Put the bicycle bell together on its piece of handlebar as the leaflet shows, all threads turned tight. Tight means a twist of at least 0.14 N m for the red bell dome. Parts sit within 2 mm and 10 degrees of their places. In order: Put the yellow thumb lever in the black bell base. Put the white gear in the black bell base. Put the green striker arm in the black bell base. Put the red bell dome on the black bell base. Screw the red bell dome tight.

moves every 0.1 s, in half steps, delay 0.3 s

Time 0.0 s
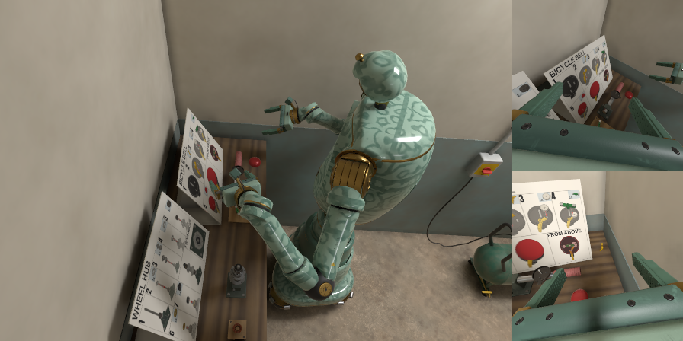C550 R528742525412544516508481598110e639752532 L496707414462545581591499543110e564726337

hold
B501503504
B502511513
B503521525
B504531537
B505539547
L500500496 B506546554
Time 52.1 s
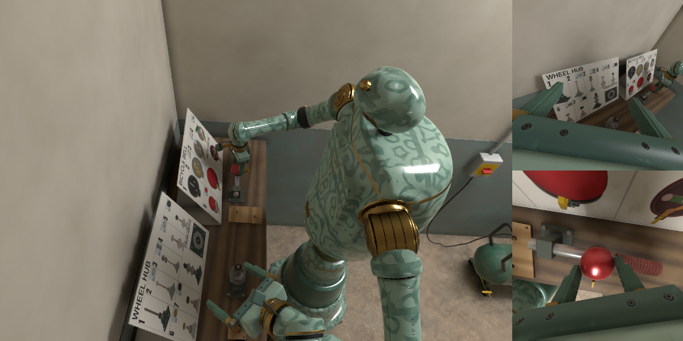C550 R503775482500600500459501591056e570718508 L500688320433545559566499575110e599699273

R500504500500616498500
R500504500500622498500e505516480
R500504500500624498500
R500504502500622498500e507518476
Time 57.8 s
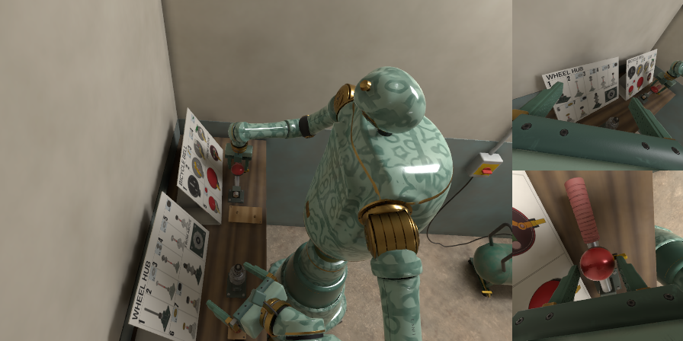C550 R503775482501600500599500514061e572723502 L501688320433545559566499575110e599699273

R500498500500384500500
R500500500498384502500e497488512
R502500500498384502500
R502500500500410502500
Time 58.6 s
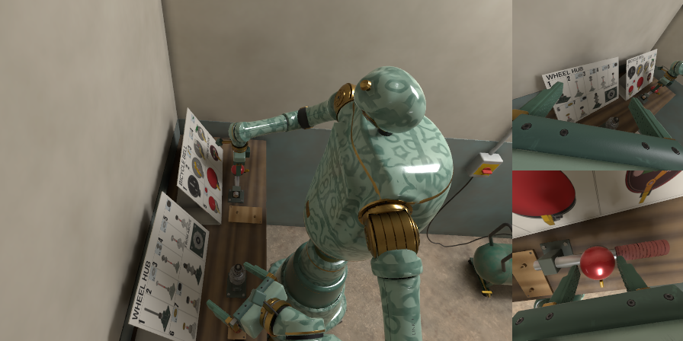C550 R503775482500600500486500599061e570718508 L501688320433545559566499575110e599699273

hold
R502502500500526500500
R500506500500574498500e505512488
R500508500500610498500
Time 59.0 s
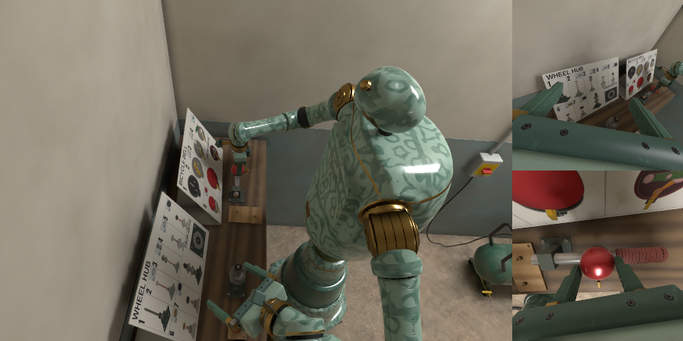C550 R503774482500600500484500599054e570717508 L501688320433545559566499575110e599699273

R500508500500622498496e507518480
R502510500500624498500e509520477
R500510502500624498500e509520477
R500510502500622498500e507518478
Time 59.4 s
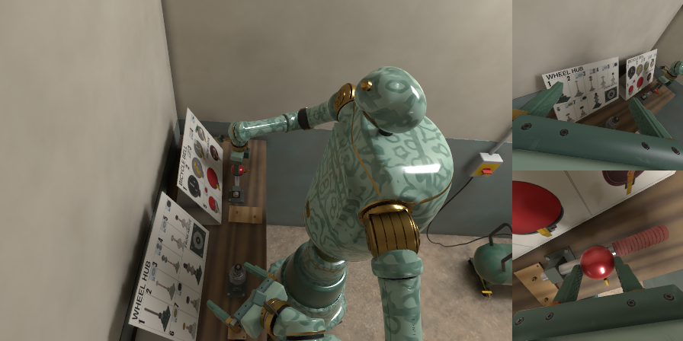C550 R502774482500600500539500592053e571720506 L501688320433545559566499575110e599699273

R502510502500624498500e507518476
R502510502500624498500e506520472
R502508500500622498500e506520470
R502508500500622496500e504520468
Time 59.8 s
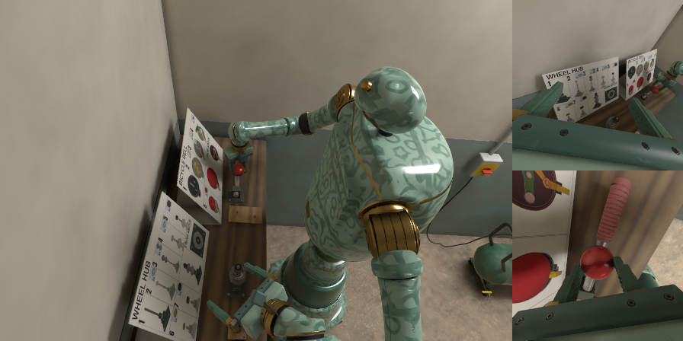C550 R502774482500600499596501527053e572723501 L501688320433545559566499575110e599699273

R500508500500624496500e504520464
R500508500500624498500e504520462
R500508500500624498500e506520458
R500508502500624498500e503520454
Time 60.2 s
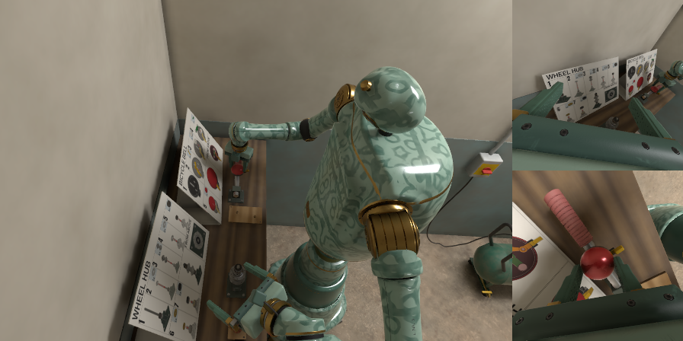C550 R503774482500600499582500443052e573727495 L501688320433545559566499575110e599699273

R500508502500624498500e503520448
R500508502500624498500
R498508502500624500500
R498508502500624500500
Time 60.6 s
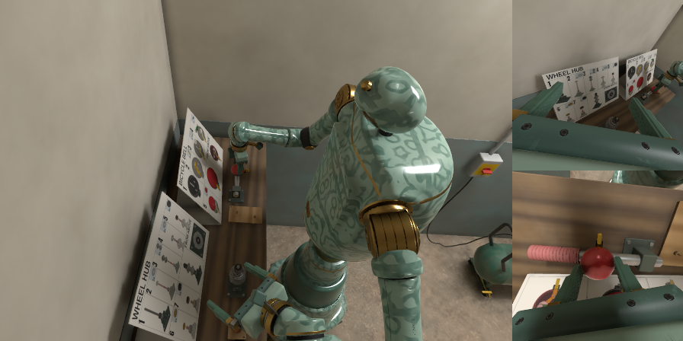C550 R503774482500600500496500400052e574731486 L501688320433545559566499575110e599699273

R498508502500626500500
R498508502498624498500
R498508504498624498500
R498506504500626500500
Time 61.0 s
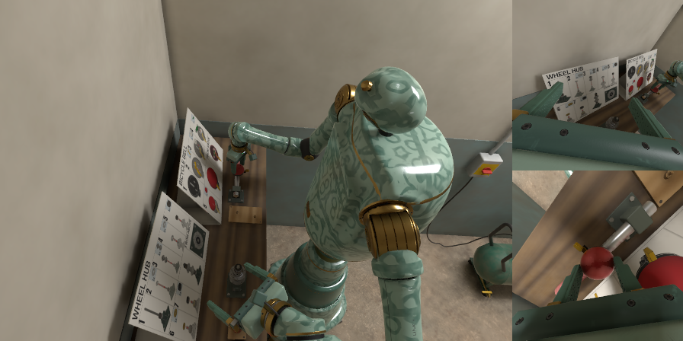C550 R503775482500600500427500431052e573734472 L501688320433545559566499575110e599699273

R498506504502624500500e487496441
R498504502500624500500
R498502502500624500500e488494465
R498500502500598500500e498498494
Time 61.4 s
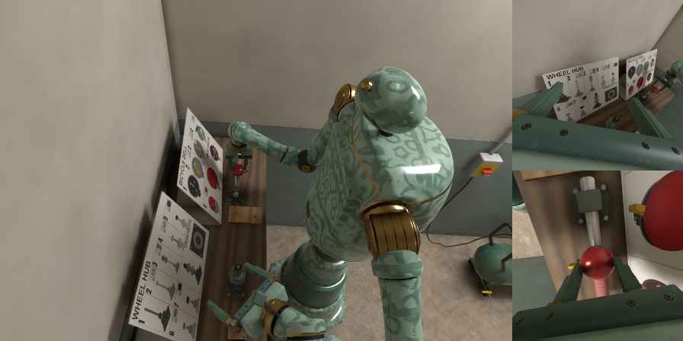C550 R503775482500600500403500525053e569734457 L501688320433545559566499575110e599699273

R498500502500550500500
hold
hold
hold
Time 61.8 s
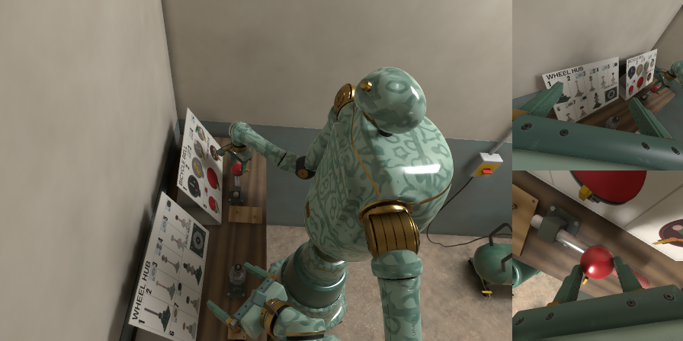C550 R503775482501600499437501578052e567733453 L501688320433545559566499575110e599699273

R498502502500502500509
hold
hold
hold
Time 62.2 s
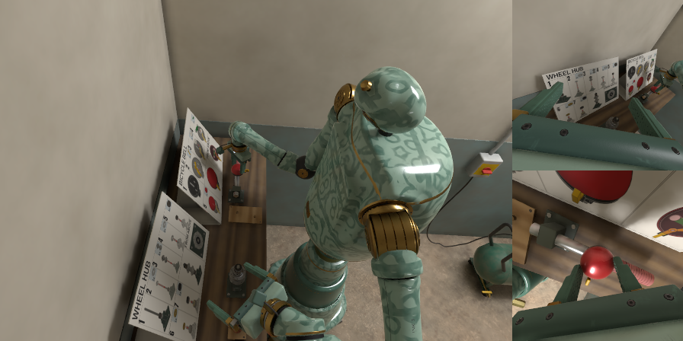C550 R503775482501600500439501579056e567733453 L501688320433545559566499575110e599699273

R500498500500474502500e502500502
R500500502500426502500
R500500502500390502500
R502500500500380500500
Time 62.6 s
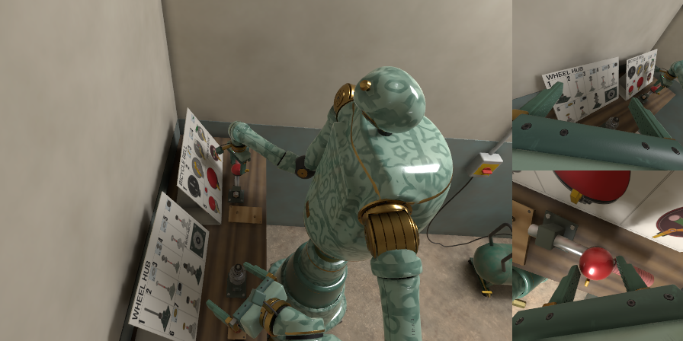C550 R503775482500600499434501575061e567733453 L501688320433545559566499575110e599699273

R502500500500378500500e520506571
R502500500500378500500e521502587
R502500500500378500500
R500500500498380500500
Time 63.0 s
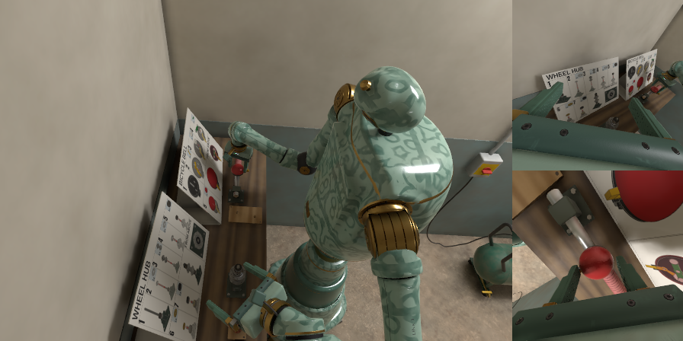C550 R502775482500600500401500513061e571734464 L501688321433545559566499575110e599699273

R502500500498378500500
R502500500498378502500
R500500500498380502500
R500500500498380500500
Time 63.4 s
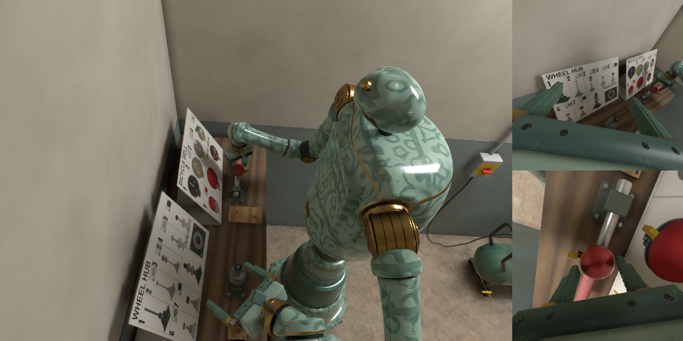C550 R502775482501600500428500431061e573733480 L501688320433545559566499575110e599699273

R500500500500378500500
R502500500500378502500
R502498500498378502500
R500498500498378500500e496482530
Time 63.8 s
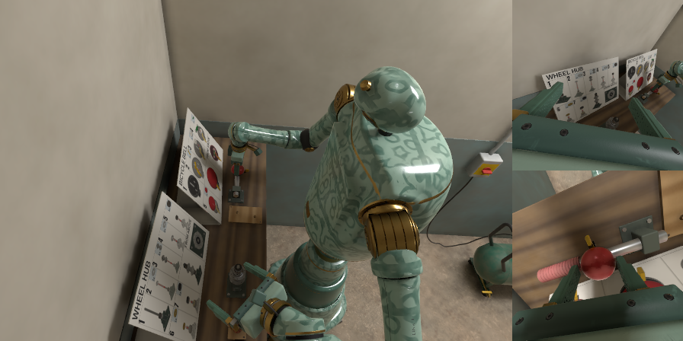C550 R503775482501600500508500400061e574729492 L501688320433545559566499575110e599699273

R500500500500378500500
R500500500500380502500
R502500500498378502500e497484524
R500498500498378502500
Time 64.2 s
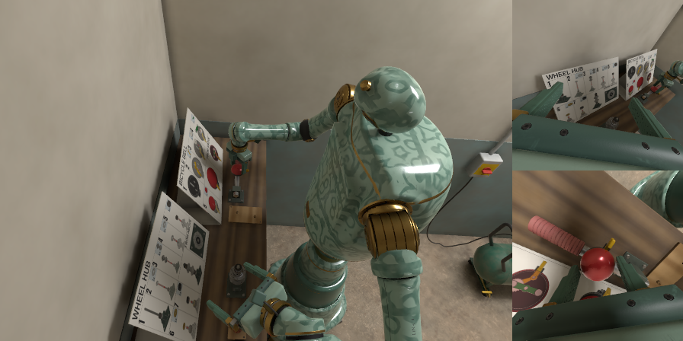C550 R503775482501600500583499444061e573725499 L501688321433545559566499575110e599699273

R500498500500380502500
R500498500500380502500e495488518
R502500500500378500500
R500500500498378500500
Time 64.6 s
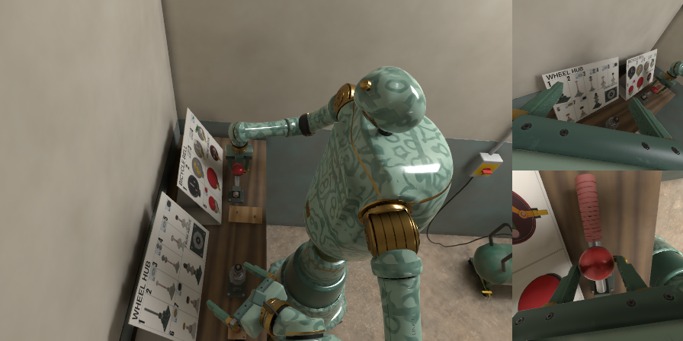C550 R503775482500600500596500529061e572721504 L501688320433545559566499575110e599699273

R500498502498380502500e497488514
R500500500498378502500
R502500500500404502500
R500498500500452502500
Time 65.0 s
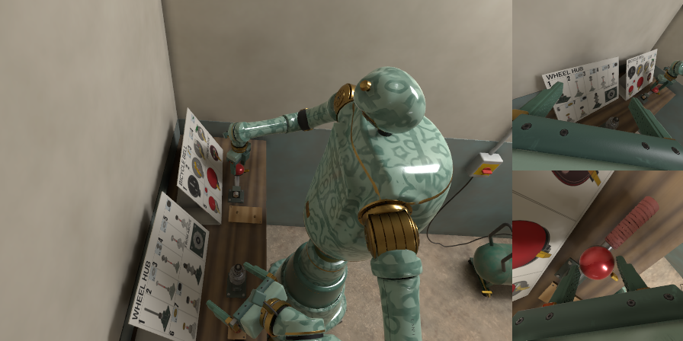C550 R502775482501600500538500592061e570718507 L500688320433545559566499575110e599699273

R500500500500486500488
hold
hold
hold
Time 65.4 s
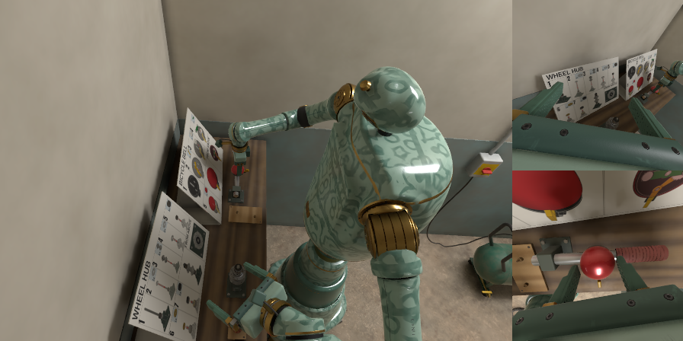C550 R503775482500600500484500599061e570717509 L500688320433545559566499575110e599699273

R502504500500528500500
R500506500500576500496e507512488
R500506500500610498500
R500508500500620498500
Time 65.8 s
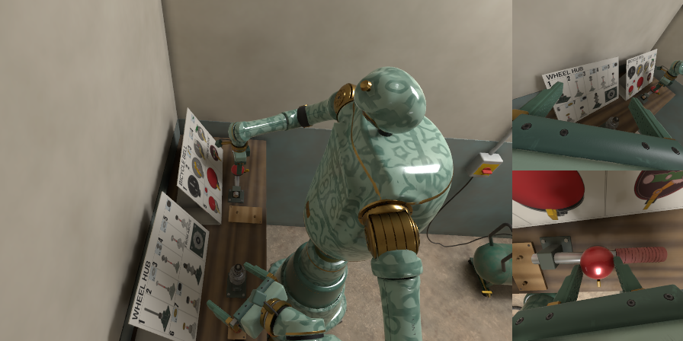C550 R503774482500600500485500599052e570717509 L501688320433545559566499575110e599699273

R500508502500622498500e509518479
R500508502500626498500e511520475
R500508502500624498500e509518477
R500508502502624498500e507518478
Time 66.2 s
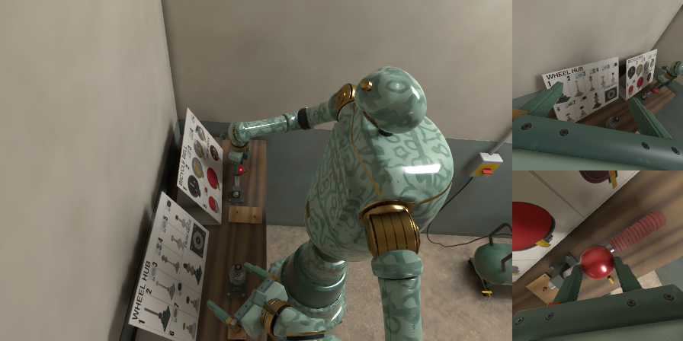C550 R503774482500600499558500581052e571720506 L501688320433545559566499575110e599699273

R500508502502624498500e507518476
R502508502500624498500e507518474
R502508504500624498500e506520472
R502508504500622496500e504520470
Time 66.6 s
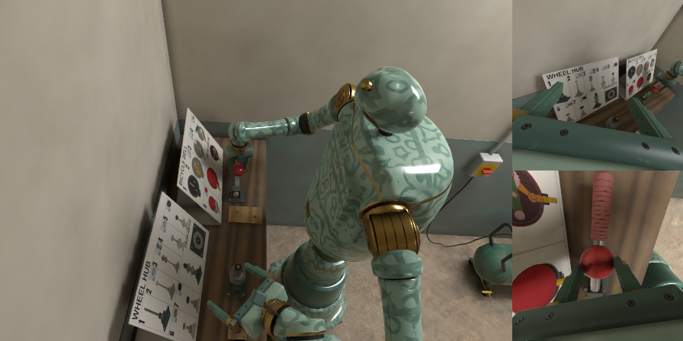C550 R502774482500600499600500506052e572723501 L501688320433545559566499575110e599699273

R502508502500624496500e504520466
R502508502500624496500e504520462
R502508502500624498500e506520458
R502508502500624498500e505520454
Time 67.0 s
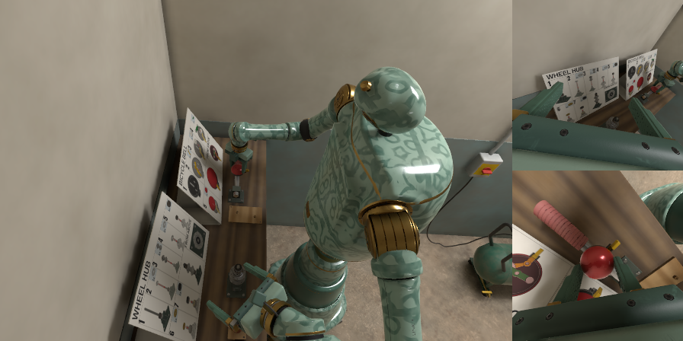C550 R502774482500600500568500426052e573727495 L501688320433545559566499575110e599699273

R502508502498624498500e503520450
R502508502498624498500e501518444
R502508502498624498500
R500508502500624498500
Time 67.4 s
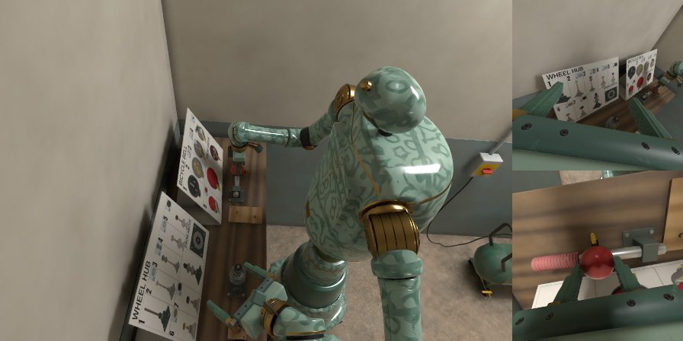C550 R502775482500600500474500403052e574731486 L501688320433545559566499575110e599699273

R500508502500624498500
R500506502500626500500
R500506502500624500500
R498506502500624498500e484498435
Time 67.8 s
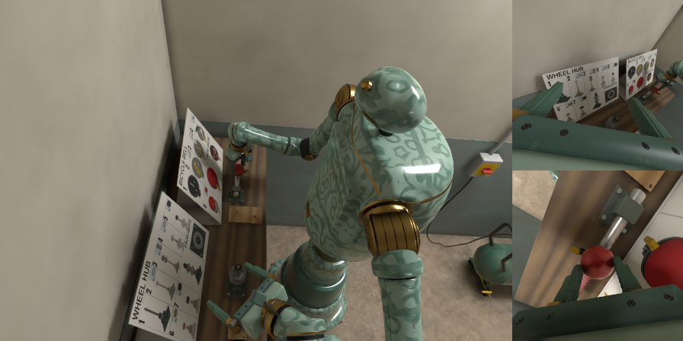C550 R503775482500600500414500449052e572734472 L501688320433545559566499575110e599699273

R498504502498626498500
R498502502498624500500e481492441
R498500502500598500500e488494463
R498500502502552500500
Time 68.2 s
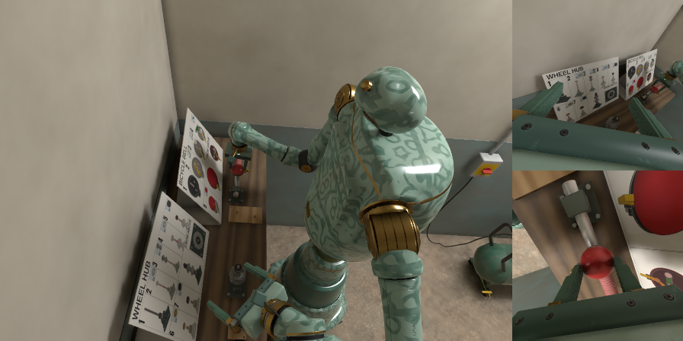C550 R503775482501600500406501535052e569734457 L501688320433545559566499575110e599699273

hold
hold
R496502502500502500509
hold
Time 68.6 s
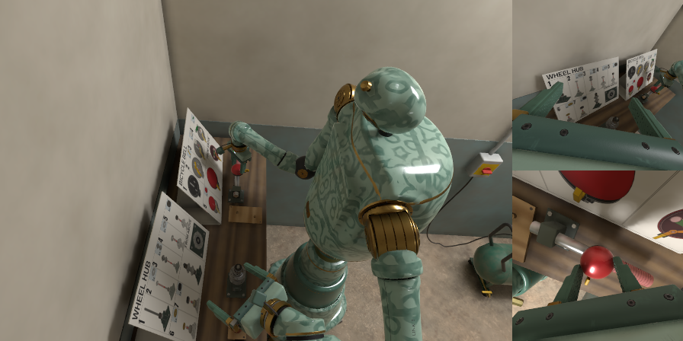C550 R503775482501600500439501579051e567733452 L501688320433545559566499575110e599699273

R500502502500492502500
R502500500500450502500e509504510
R502498500500406502500
R500498500500384500500
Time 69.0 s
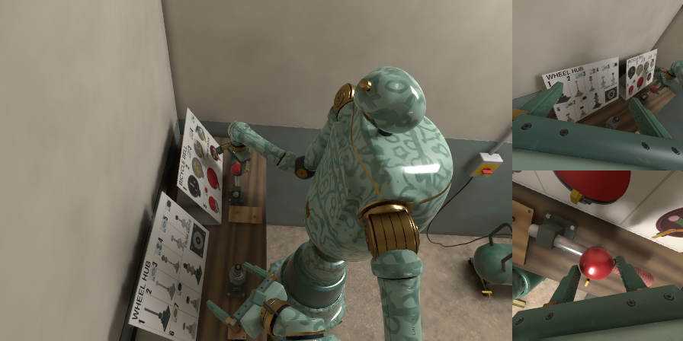C550 R502775482500600500437501578060e567733453 L500688321433545559566499575110e598699273

R502500500500380500500e520508565
R500500500500378500500e523504579
R502500500500378502500e521498585
R502500500498380500500
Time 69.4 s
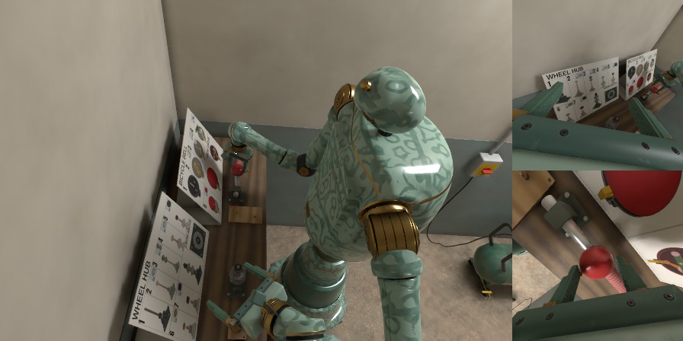C550 R502775482500600500403500524060e570734461 L500688320433545559566499575110e599699273

R502500500498380500500
R500500500498378500500
R502500500498378500500
R502500500498380502500
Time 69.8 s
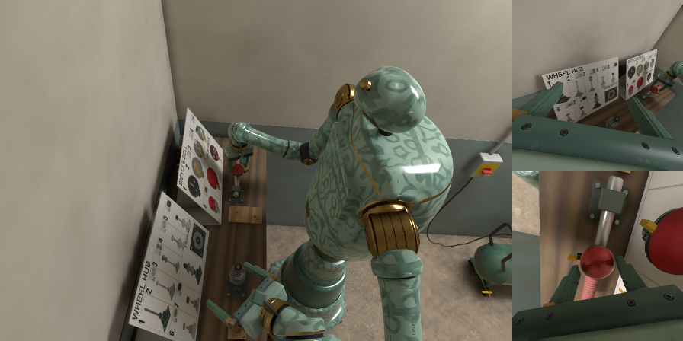C550 R503775482500600500420500440060e573733477 L501688320433545559566499575110e599699273

R500500500498380502500
R500500500500378502500
R500500500500378500500
R502500500500378500500
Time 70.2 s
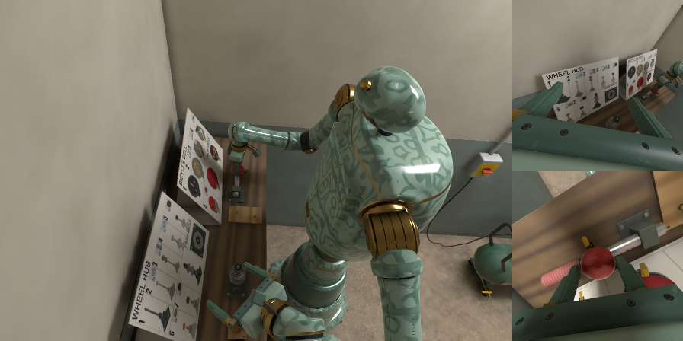C550 R503775482500600500497500400060e574729490 L501688320433545559566499575110e599699273

R500498500498380502500e496484528
R500498500498378502500
R500500500500378502500
R502500500500378502500e495486522
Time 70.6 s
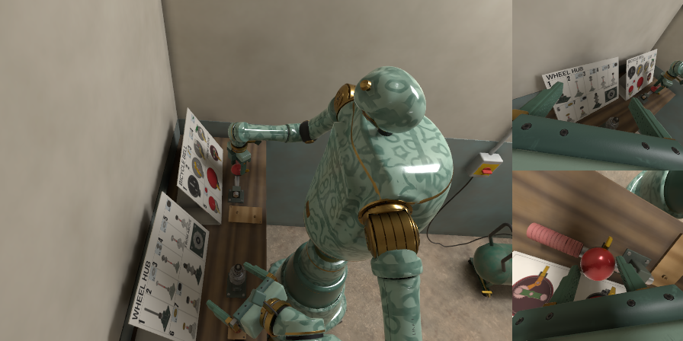C550 R503775482501600500576500435060e573725498 L500688320433545559566499575110e599699273

R502500500498380500500
R500498500498378500500
R500498500500378502500e495486516
R500500502500380502500
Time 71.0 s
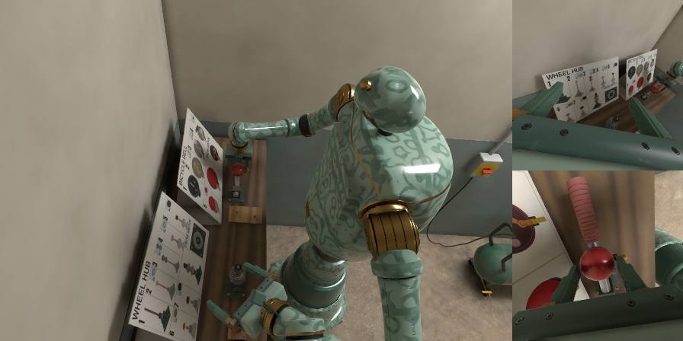C550 R503775482500600500598500518060e572722503 L500688320433545559566499575110e599699273

R500500500498380502500
R500498500498378502500e497488514
R502500500498386502500
R502500500500428500500
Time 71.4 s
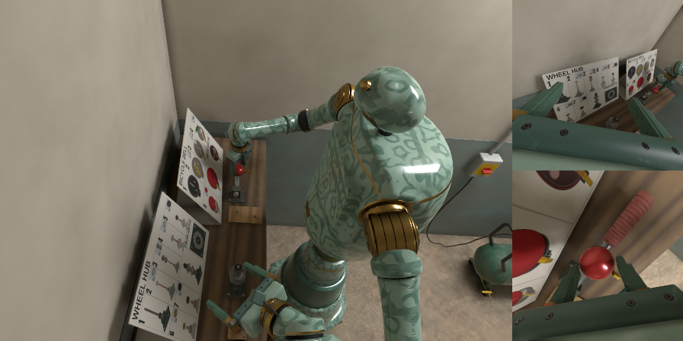C550 R502775482500600500538500592060e570719507 L501688320433545559566499575110e599699273

R500498500500474500488
hold
hold
R502504500500500500500
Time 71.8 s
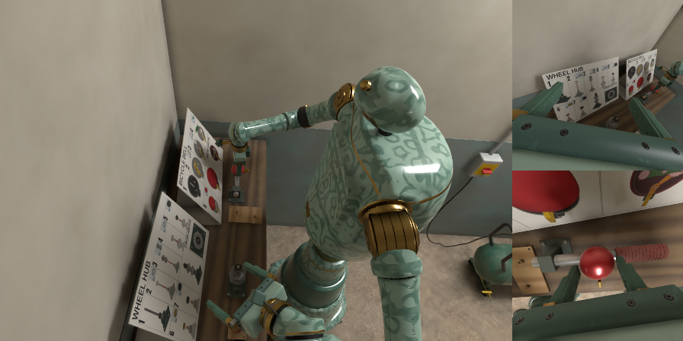C550 R503775482501600500484500599059e570717509 L501688320433545559566499575110e599699273

R502504500500508500500
R500506500500550500496
R500506500500596498500e505514486
R500508500500618498500
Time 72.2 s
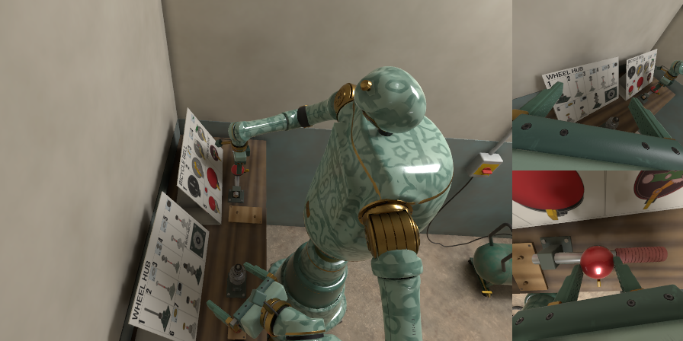C550 R503774482500600499486501599051e570717509 L501688320433545559566499575110e599699273

R500508500500622498500e509518479
R500510502502624498500e509518477
R500510502502624498500e507518478
R500508502500624498500e507518478
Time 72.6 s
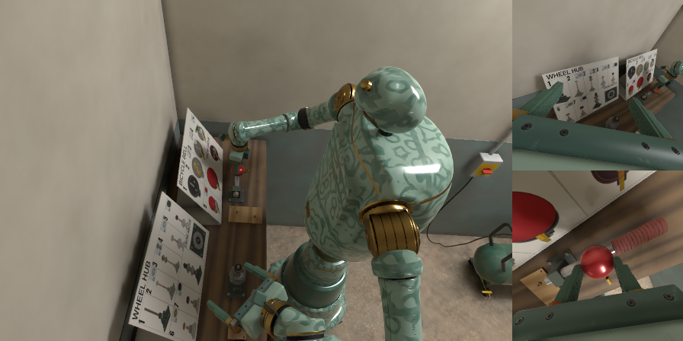C550 R503774482500600499559501581051e571720506 L501688320433545559566499575110e599699273

R500508502500624498500e507520476
R500508502500624496500e505520474
R502508502500624496500e504518472
R502508504500624496500e506518470
